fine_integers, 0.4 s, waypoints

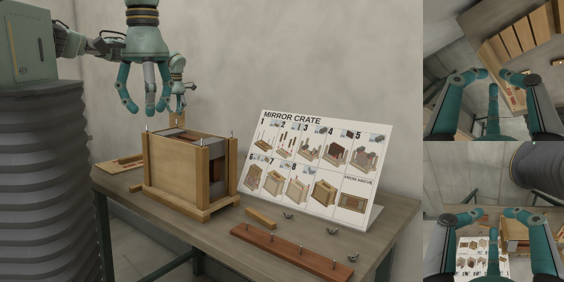R 455 -219 1159, 0 0 -100, -34 94 0, 41, tips 0 -28 146, 25 14 146, -25 14 147. L 376 703 987, -3 2 -100, 80 -60 -3, 24, tips 0 20 147, 17 -10 147, -17 -10 147. Base. Camera 603 -849 1261, -4 96 -26, 100 4 -1
45529,-21889,115926,-5423,30904,15,4077,0,-2842,14638,2453,1427,14637,-2455,1421,14689,37603,70287,98736,-27841,-14000,241,2389,0,2004,14682,1744,-971,14663,-1711,-1005,14693,0,0,0

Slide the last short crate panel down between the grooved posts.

45533,-21901,115925,-5421,30894,24,4070,0,-2850,14636,2457,1440,14632,-2479,1444,14698,37594,70310,98744,-27838,-13996,236,1206,0,1404,14681,1244,-771,14663,-1211,-705,14693,1,-2,-1
